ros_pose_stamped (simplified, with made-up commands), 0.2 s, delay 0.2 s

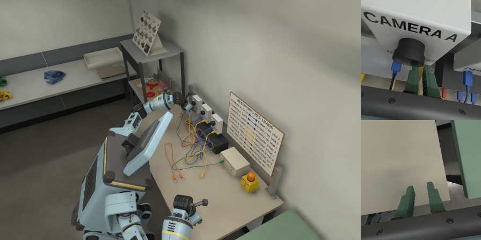R 414 -308 145, 33 9 -94, 26 -97 0, 25. L 617 559 168, 62 16 -77, 25 -97 0, 9. Base. Camera 249 -933 1310, 13 77 -63, 98 -20 -4
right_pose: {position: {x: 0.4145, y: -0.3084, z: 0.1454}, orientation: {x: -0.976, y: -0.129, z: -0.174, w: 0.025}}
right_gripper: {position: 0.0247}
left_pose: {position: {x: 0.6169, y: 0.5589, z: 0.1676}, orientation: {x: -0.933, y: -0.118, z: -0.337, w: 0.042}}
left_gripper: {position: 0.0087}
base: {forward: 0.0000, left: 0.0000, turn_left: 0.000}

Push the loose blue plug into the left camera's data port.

right_pose: {position: {x: 0.4171, y: -0.3076, z: 0.1446}, orientation: {x: -0.976, y: -0.129, z: -0.173, w: 0.025}}
left_pose: {position: {x: 0.6152, y: 0.5587, z: 0.1676}, orientation: {x: -0.934, y: -0.119, z: -0.335, w: 0.041}}
left_gripper: {position: 0.0000}
base: {forward: 0.0006, left: 0.0002, turn_left: -0.001}
